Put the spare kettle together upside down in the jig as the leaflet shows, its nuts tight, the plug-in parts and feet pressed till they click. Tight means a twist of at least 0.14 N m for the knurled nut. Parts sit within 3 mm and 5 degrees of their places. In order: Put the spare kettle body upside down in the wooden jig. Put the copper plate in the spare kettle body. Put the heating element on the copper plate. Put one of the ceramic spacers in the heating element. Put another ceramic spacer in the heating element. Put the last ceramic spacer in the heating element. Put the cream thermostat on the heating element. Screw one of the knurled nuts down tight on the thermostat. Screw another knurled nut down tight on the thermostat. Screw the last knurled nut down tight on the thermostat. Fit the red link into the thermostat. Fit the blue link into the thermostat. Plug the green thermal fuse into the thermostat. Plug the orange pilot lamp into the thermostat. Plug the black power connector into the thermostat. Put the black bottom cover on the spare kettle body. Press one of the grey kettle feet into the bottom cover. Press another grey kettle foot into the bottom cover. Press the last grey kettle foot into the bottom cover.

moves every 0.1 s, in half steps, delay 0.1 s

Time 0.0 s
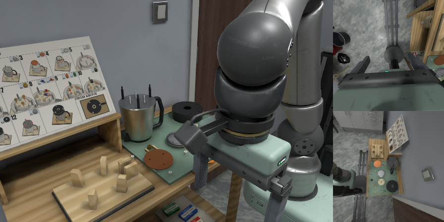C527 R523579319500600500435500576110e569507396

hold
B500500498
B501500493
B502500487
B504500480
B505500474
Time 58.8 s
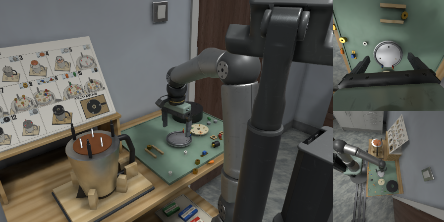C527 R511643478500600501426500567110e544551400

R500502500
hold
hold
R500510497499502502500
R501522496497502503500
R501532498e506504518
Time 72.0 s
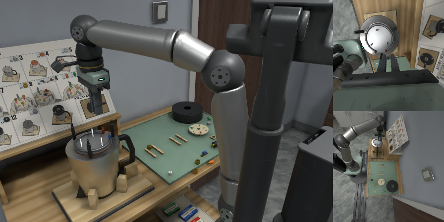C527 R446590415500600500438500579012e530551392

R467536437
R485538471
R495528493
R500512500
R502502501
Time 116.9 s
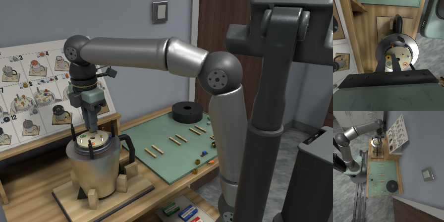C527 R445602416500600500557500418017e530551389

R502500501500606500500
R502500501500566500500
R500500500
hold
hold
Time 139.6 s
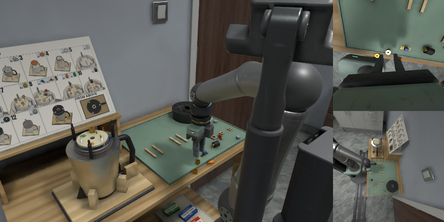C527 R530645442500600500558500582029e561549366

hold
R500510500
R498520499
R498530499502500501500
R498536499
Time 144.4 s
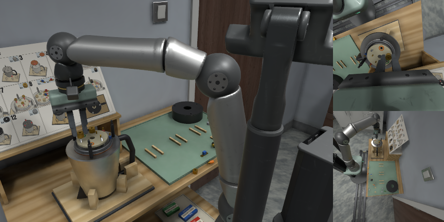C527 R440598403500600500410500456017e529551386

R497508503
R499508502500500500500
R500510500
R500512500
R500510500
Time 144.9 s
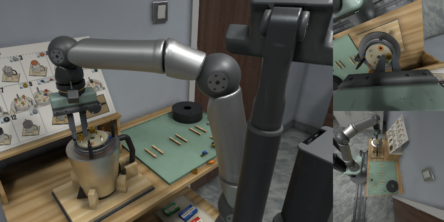C527 R440600403500600500410500456017e529551386

R500510500
hold
hold
R500502500500546500500
R500502500500592500500
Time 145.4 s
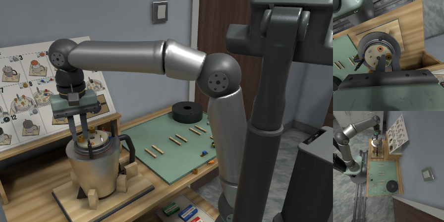C527 R440601403499600500405499469017e529551386

R500502500500608500500
R500502500500608500500
R500502500499608502500
R500502500499610502500
R500502500500610500500
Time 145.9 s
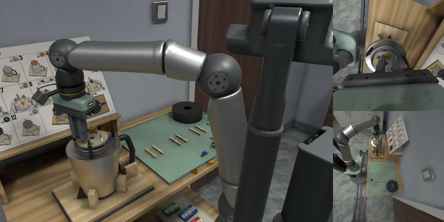C527 R440601403499600500426499567017e529551385

R500502500498608499500
R499502502498608499500
R500502503500608500500
R502502501500608500500
R502502501500610500500
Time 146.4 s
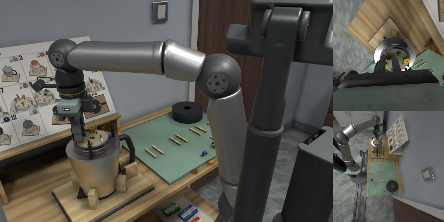C527 R440602403500600500531500595017e529551385

R500502503500610500500
R500502503499608502500
R502502501499608502500
R502502501500608500500
R502502501500608500500
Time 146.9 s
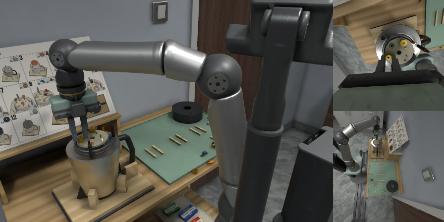C527 R440602403499600500598501521017e529551384

R502502501500608500500
R502502501500610500500
R502502501499610502500
R502502501499608502500
R502502501498608499500
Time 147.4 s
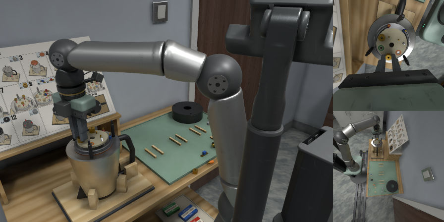C527 R440602403499600500574501433017e529550383

R502502501498608499500
R502502501500600500500
R502502501500562500500
R502502501500522500500
hold
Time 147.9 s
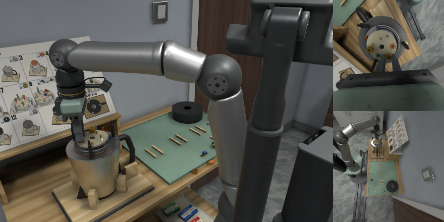C527 R440602403499600500514500401017e529550383

hold
R502500501501452498510
R502500501501404498506
R502500501501388498500
R500500500500388500500
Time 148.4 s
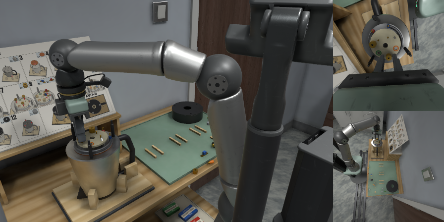C527 R440602403500600500566501425023e529551384

R498498499500388500500
R500498500500388500500
R500500500500390500500
R500502500500390500500
R498500499501388498500
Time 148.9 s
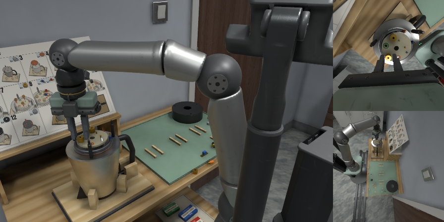C527 R440602403500600500595500532023e529551384

R500500500501388498500
R500500500500388500500
R502500501500388500500
R500500500500390500500
R500500500500390500500
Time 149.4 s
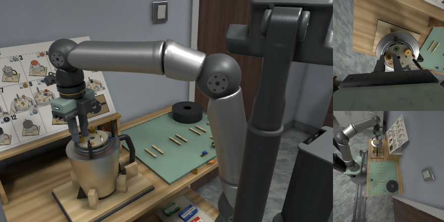C527 R440601403500600500527500596023e529551385

R500500500502388501500
R500500500502388501500
R500500500500390500500
R500500500501390498500e498500496
R500500500501388498500
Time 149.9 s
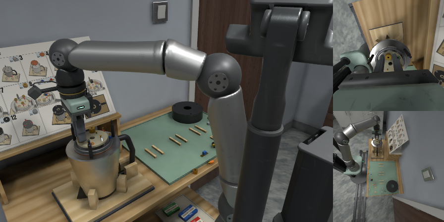C527 R440602403500600500429500570023e529551385

R500500497500388500500
R500502503500390500500
R500500500502388501500
R500500500500388500500
R500500500500390500500
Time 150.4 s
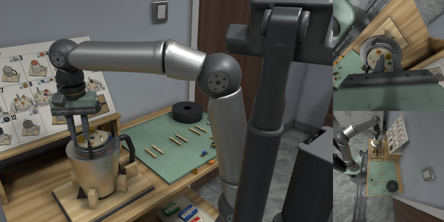C527 R440602403500600500408500460023e529551386

R500502500500388500500
R500500500500396500500
R500500500500438500500
R500500500502480501500
hold
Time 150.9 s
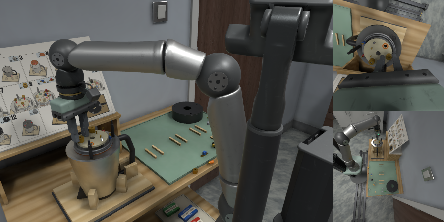C527 R440602403499600500447500415023e529551387

R500500500500500500500
R500500500498508499477
R500500500500548500500
R500502500500590500500
R500502500500608500500
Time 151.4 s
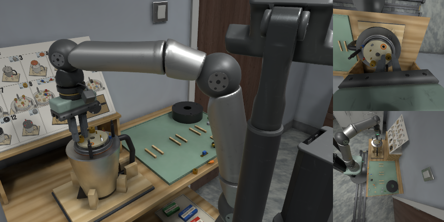C527 R440602403499600500421500439017e529551386

R502502501500610500500
R502502501500612500500
R500502500500612500500
R500502500498612499500
R502502501499610502500
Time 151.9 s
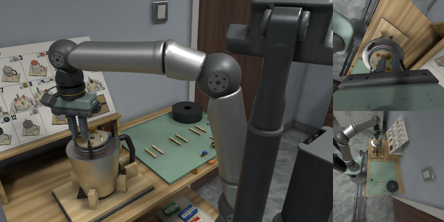C527 R440602403500600500409500541017e529551386

R502502501499612502500
R502502501498612499500
R502502501498610499500
R502500501500610500500
R502502501500612500500
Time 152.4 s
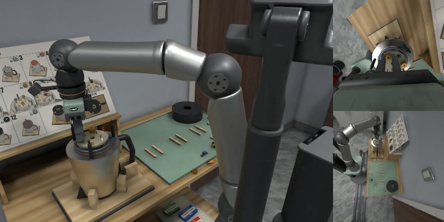C527 R440602403499600500492500600017e529550385

R502502501498612499500
R502500501498612499500
R500502500500612500500
R500502500500610500500
R502500501498610499500
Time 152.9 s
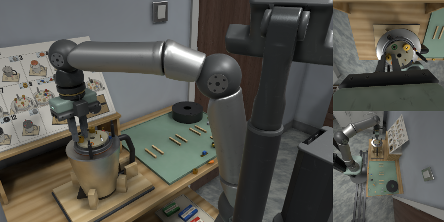C527 R440602403499600500584500554017e529550384

R500500500500612500500
R500500500500612500500
R500500500499612502500
R500500500499612502500
R500500500500610500500
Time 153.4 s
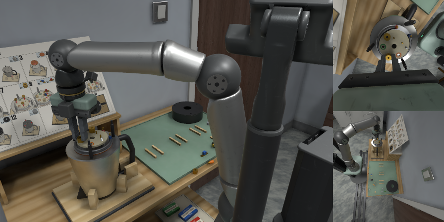C527 R440602403500600500588500452017e528551384

R500500500500610500500
R500500500500612500500
R500500500500604500500
R500500500500564500500
R500500500500522500500
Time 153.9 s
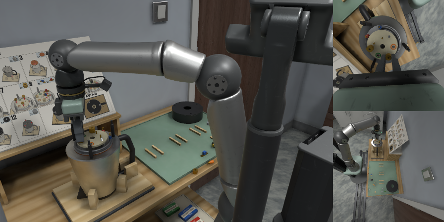C527 R440602403500600500516500401017e528551383

hold
hold
R500500500500452500510
R500500500500404500506
R500500500500390500500
